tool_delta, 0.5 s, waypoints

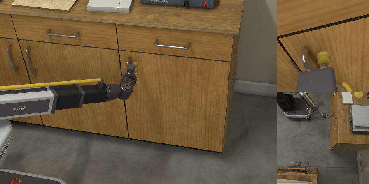R -96 1325 1671, 26 0 97, 97 0 -26, 40. Camera 2012, -4 67 74, 100 6 0

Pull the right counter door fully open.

R501498547500500500460
